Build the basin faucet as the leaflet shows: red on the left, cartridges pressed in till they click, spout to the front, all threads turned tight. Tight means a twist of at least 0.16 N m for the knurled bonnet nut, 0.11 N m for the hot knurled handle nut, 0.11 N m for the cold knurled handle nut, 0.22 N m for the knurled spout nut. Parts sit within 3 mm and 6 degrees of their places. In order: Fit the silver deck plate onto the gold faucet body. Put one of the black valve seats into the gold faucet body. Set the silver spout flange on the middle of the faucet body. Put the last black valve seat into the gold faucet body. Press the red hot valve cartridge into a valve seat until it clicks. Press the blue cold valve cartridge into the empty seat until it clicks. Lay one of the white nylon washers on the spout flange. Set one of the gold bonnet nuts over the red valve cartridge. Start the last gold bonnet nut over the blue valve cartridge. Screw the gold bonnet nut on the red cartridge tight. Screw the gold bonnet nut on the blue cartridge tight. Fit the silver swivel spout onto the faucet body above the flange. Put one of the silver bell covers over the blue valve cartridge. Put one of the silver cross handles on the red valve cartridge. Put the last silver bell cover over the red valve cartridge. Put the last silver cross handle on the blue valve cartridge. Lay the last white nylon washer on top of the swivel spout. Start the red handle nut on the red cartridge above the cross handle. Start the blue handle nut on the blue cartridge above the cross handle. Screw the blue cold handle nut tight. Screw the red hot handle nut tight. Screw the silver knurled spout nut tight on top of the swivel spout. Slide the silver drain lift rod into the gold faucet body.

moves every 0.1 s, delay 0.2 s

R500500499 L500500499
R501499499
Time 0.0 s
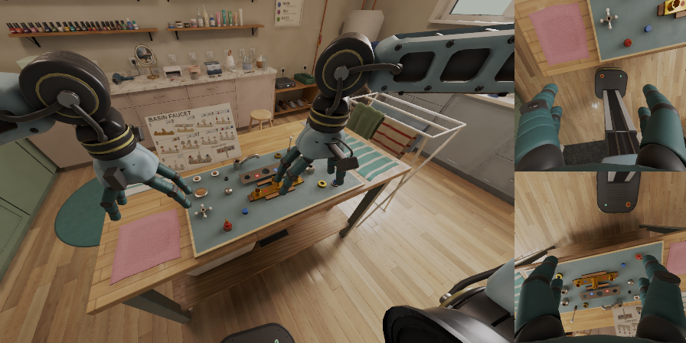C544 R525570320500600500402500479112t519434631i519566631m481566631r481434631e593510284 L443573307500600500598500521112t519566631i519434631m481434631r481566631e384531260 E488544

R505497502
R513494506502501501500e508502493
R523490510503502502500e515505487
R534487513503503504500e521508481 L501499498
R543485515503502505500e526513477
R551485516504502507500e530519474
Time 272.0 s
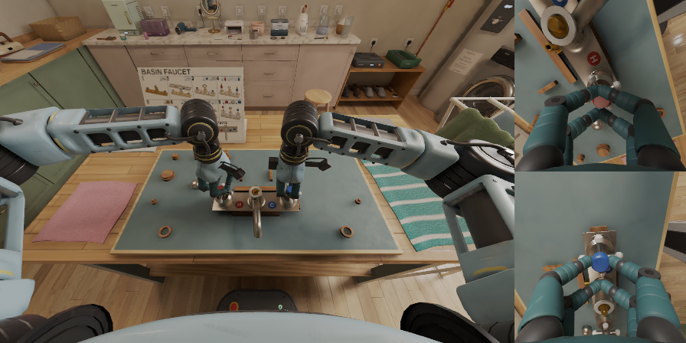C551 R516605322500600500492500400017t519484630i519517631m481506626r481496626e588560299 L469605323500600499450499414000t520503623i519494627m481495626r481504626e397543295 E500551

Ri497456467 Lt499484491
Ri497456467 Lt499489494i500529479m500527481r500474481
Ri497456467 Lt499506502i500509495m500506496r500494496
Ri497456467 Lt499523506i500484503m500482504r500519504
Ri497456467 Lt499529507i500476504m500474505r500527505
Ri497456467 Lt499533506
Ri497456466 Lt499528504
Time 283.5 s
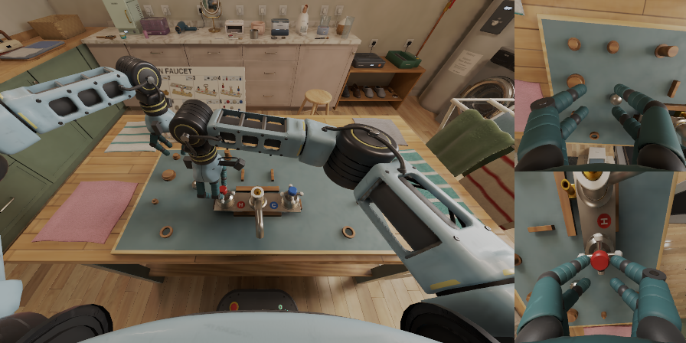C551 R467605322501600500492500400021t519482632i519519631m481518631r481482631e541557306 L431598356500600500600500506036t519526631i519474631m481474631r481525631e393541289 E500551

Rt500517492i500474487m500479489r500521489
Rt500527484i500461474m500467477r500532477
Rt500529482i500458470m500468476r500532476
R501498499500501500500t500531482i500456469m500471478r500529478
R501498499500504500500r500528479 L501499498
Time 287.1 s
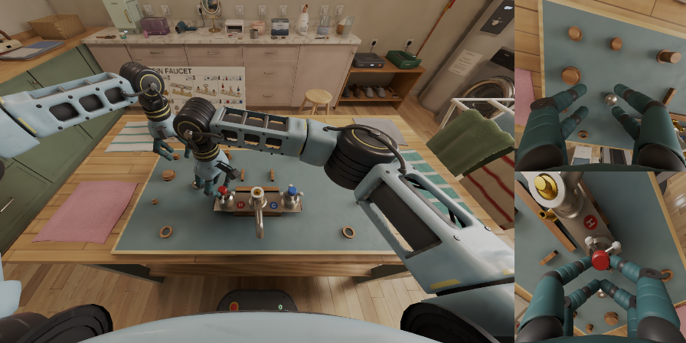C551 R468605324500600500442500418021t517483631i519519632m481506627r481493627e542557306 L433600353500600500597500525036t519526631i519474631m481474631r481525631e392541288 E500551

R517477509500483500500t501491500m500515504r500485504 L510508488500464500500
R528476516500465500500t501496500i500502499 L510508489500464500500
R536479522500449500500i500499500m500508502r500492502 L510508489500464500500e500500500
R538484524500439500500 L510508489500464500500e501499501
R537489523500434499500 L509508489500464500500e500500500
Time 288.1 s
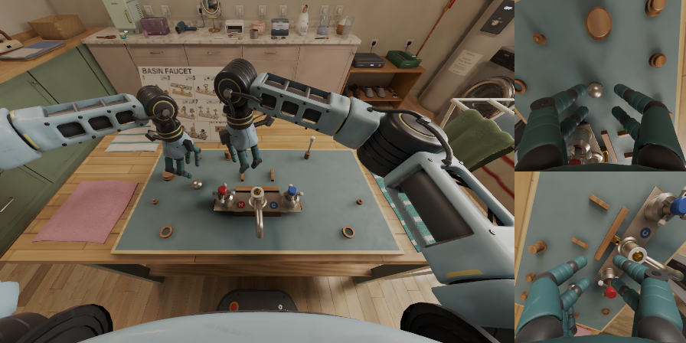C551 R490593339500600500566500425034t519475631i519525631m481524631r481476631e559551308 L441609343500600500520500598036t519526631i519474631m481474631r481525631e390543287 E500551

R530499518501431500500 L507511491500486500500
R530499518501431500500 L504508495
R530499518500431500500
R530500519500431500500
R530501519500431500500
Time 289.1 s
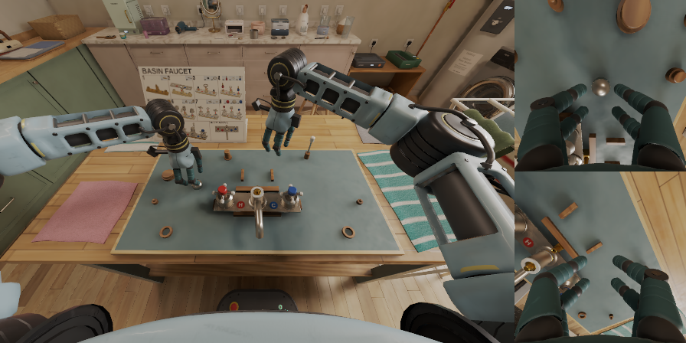C551 R514594356500600500545500589034t519475631i519525631m481524631r481476631e571551306 L444614340500600500499500600036t519526631i519474631m481474631r481525631e390544287 E500551

R533508520500450500500
R526507515501465500500
R516504510501480500500
R510502505501490500500
hold
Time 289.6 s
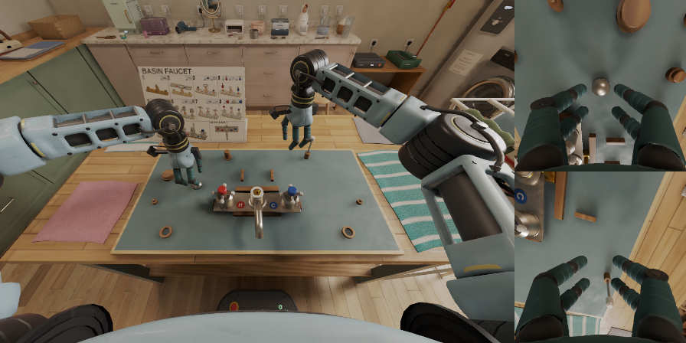C551 R528597365499600499470500596034t519475631i519525631m481524631r481476631e575551305 L444614340500600500499500600036t519526631i519474631m481474631r481525631e390544287 E500551

hold
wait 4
L500500499
R499499498
hold
R500499499
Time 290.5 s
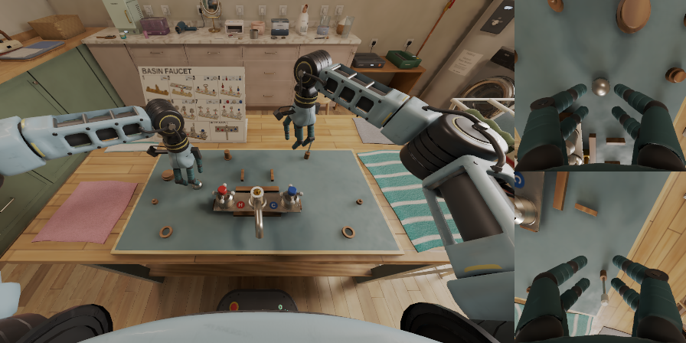C551 R529598366499600500465500594034t519475631i519525631m481524631r481476631e576551305 L444614340500600500499500600036t519526631i519474631m481474631r481525631e390544287 E500551

hold
hold
hold
L500509499e502500502
L499518499
L499526500
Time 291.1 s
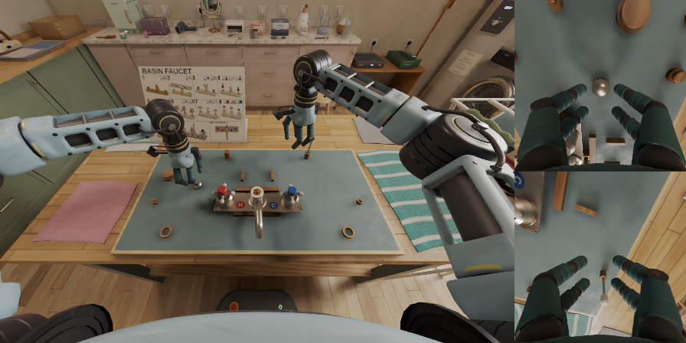C551 R529598366499600500465500594034t519475631i519525631m481524631r481476631e575551305 L443615340500600500499500600036t519526631i519474631m481474631r481525631e390544287 E500551

L499527500t500494500i500506500m500506500r500494500
L500522499t500488500i500512500m500512500r500488500
L500514499t500487500m500512500r500488500
Lt500497500i500503500m500502500r500498500
Lt500496498i500507498m500507497r500493497
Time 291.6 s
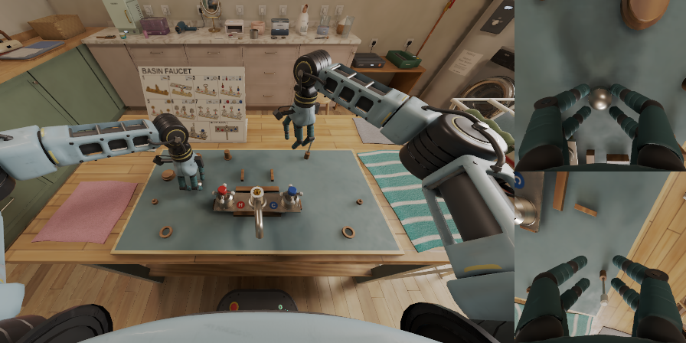C551 R529598366499600500465500594034t519475631i519525631m481524631r481476631e576551305 L443625340500600500499500600018t519517631i519482631m481483631r481517631e391548288 E500551

L501501498t500492496i500512495m500514494r500487494
Lt500490495i500516493m500517493r500483493
Li500513494m500514494r500486494
Lt499492497i500512495
Lm500514494r500487494
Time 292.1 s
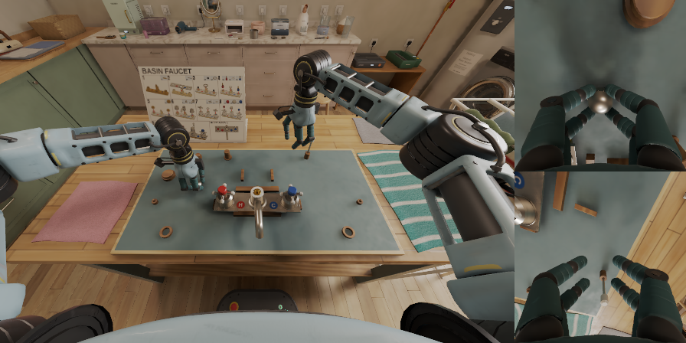C551 R529598366499600500465500594034t519475631i519525631m481524631r481476631e576551305 L443626340500600500499500600010t519513629i519487629m481486630r481514630e391548288 E500551

hold
hold
L502492499
L505485498500498500500
L514476494500493500500
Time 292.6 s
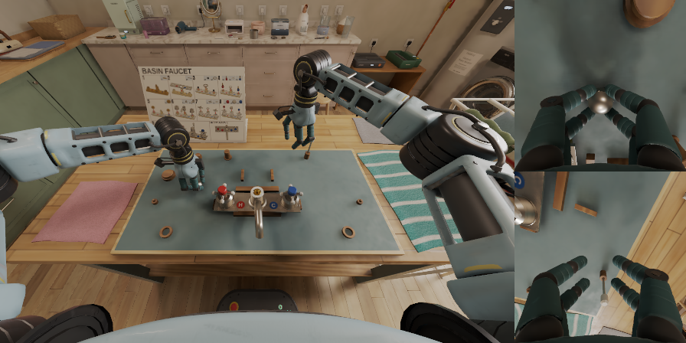C551 R529598366499600500465500594034t519475631i519525631m481524631r481476631e576551305 L443625340500600500499500600010t519513629i519487629m481486630r481514630e391548288 E500551

L523471490500486500500
L530466488500478500500
L533464487500472500500t500491497i500514494m500516493r500484493
L534466488499469500500t500490496i500516493m500518492r500482492e516482510
L532468488499468500500t500488495i500518491m500520490r500480490
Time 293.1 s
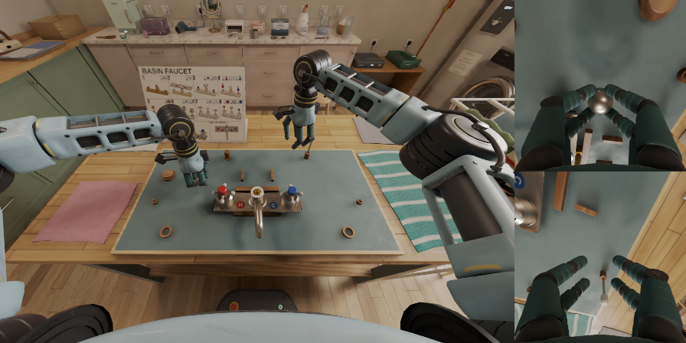C551 R529598366499600500465500594034t519475631i519525631m481524631r481476631e576551305 L451614337500600501480499598010t519513629i519487629m481486630r481514630e392544289 E500551

L531470488499468500500
L530472488500468500500m500518491r500481491
L531477487500468500500
L533482487500468500500
L537489486500468499500
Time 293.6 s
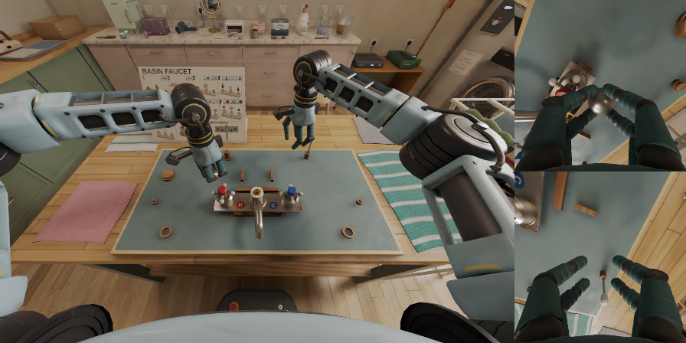C551 R529598366499600500465500594034t519475631i519525631m481524631r481476631e575551305 L466601332499600500434499575005t520510628i519489628m481488629r481513629e400536294 E500551

L540494485500468499500
L543497484500468499500
L545499483500469500500e536490512
L546500482500471500500e538490511
L544501483500475499500
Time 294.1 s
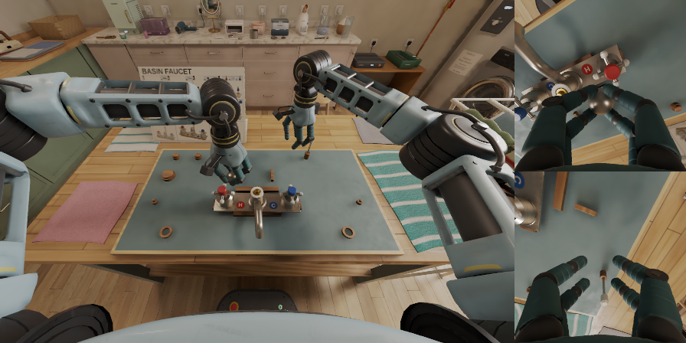C551 R529598366499600500465500594034t519475631i519525631m481524631r481476631e575551305 L481598327500600500408499540005t520510628i519489628m481488629r481513629e409532298 E500551

R500499498 L534505487500483499500
L521510491
L509511495
L503508497500499499500
L500504498
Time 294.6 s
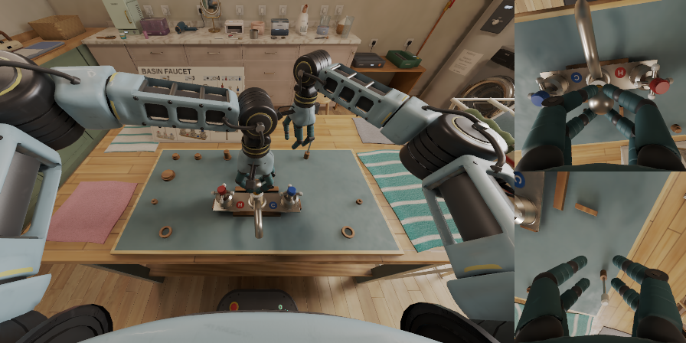C551 R529598366499600500465500594034t519475631i519525631m481524631r481476631e575551305 L496601321499600500401499513005t520510628i519489628m481488629r481513629e424530302 E500551

hold
L499500499
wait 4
L499499499
hold
hold
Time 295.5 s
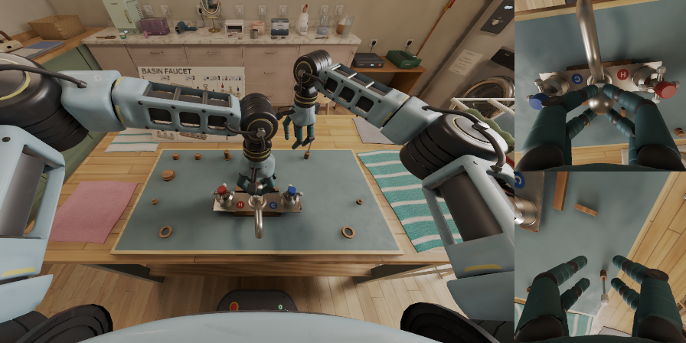C551 R529598366499600500465500594034t519475631i519525631m481524631r481476631e575551305 L496602321500600500401500513005t520510628i519489628m481488629r481513629e424531302 E500551

L500501499
L500503499
L500504499
L500504499
L500504498
L499503498500504500500
L499502498500523500500
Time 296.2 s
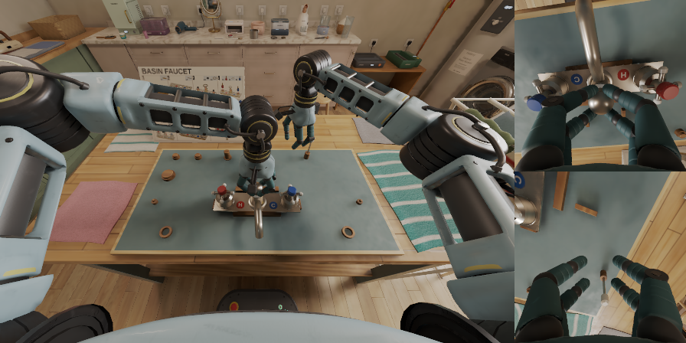C551 R529598366499600500465500594034t519475631i519525631m481524631r481476631e575551305 L497603321500600500401500513005t520510628i519489628m481488629r481513629e424531302 E500551

L499501498500545500500
L499500498500560500500
L499500498500567500500
L498500498500569500500
L498500499500569501500
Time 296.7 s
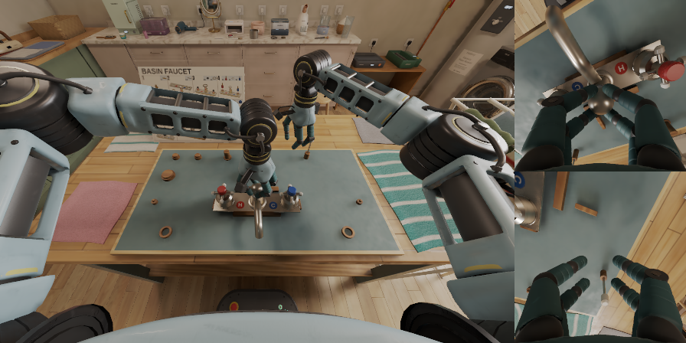C551 R529598366499600500465500594034t519475631i519525631m481524631r481476631e575551305 L497604321500600500415500552005t520511629i519489629m481489629r481512629e423533303 E500551

L498500499500569501500
L498500499500569501500
L498500499500569500500e500505501
L498500499500569500500
L499500499500569500500
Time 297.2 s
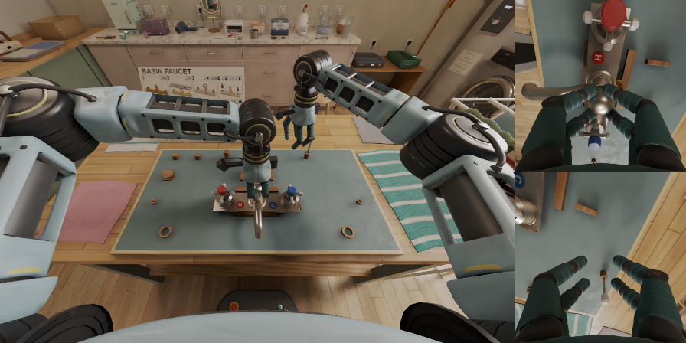C551 R529598366499600500465500594034t519475631i519525631m481524631r481476631e575551305 L496604321500600500500500600005t520511629i519489629m481489629r481512629e422538304 E500551

L499500500501569500500
L499500500501569500500
L499500500501570500500
L499500500501570500500
L499500500501569500500
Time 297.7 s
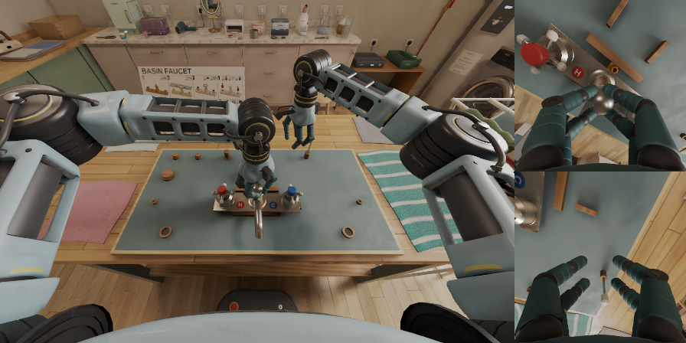C551 R529597366499600500465500594034t519475631i519525631m481524631r481476631e575551305 L496604321501600500591500542005t520511629i519489628m481489629r481512629e422541304 E500551

L500500500501569500500
L500500500501569500500e502503501
L500500499500569500500
L500500499500569499500
L500500499500569499500
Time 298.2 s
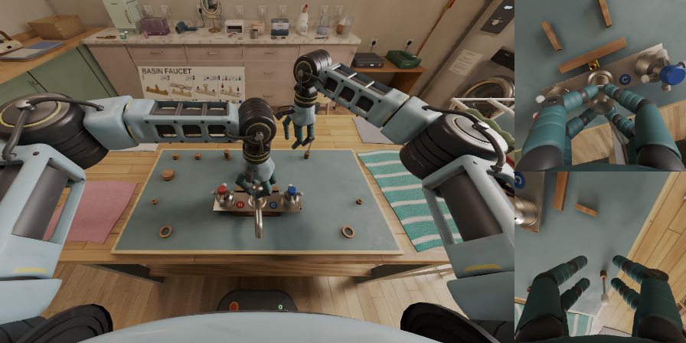C551 R529598366499600500465500594034t519475631i519525631m481524631r481476631e575551305 L496604321500600500582500443005t520511629i519489628m481489629r481512629e422543305 E500551

L500500499500569499500
L500500499500570499500
L500500499500570499500
L500500498500569499500
L500500498500569499500e500501500
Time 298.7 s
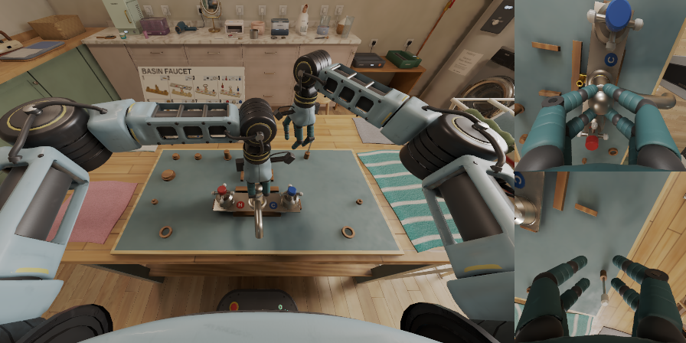C551 R529598366499600500465500594034t519475631i519525631m481524631r481476631e575551305 L496604321500600499504499400005t520511629i519489628m481489629r481512629e422545305 E500551

L500500498500569500500
L500500498500566500500
L499500498500546500500
L499500498500524499500
hold
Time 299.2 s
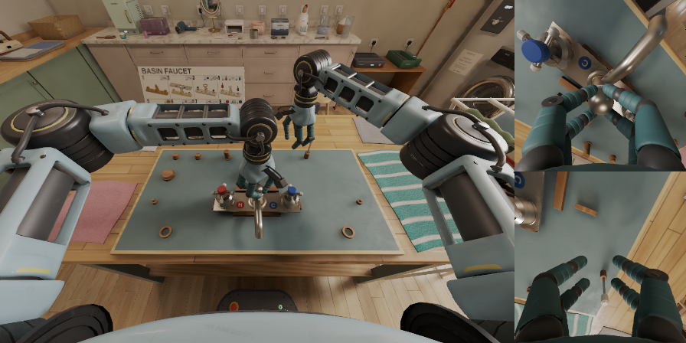C551 R529598366499600500465500594034t519475631i519525631m481524631r481476631e575551305 L497604321499600500412500452005t520511629i519489628m481489629r481512629e422546305 E500551

L499500499499502500500
hold
hold
hold
Lt499493497i500513494m500514494r500484493
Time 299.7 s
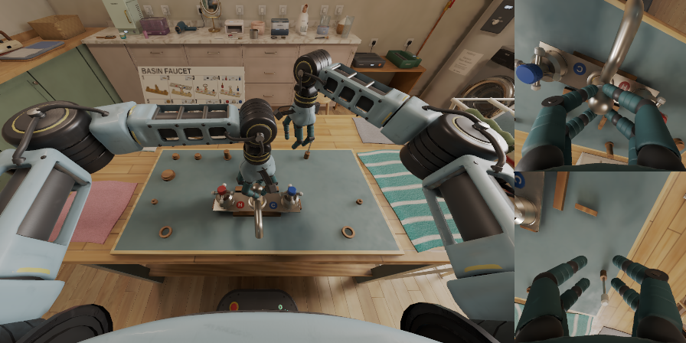C551 R529597366499600500465500594034t519475631i519525631m481524631r481476631e575551305 L496604321500600500407500464005t520511629i519489629m481489629r481512629e422546305 E500551

Lt499501500i500503498m500504498r500494497
Lt499509502i500492502m500493502r500506501
Lt499512502i500488502m500489502r500510501
Lt499513503i500487503m500488503r500511502
Lt499510502i500489502m500488502r500511502
Lt499503501i500495501m500495501r500505501
Lt499499499i500499500m500499500r500501500
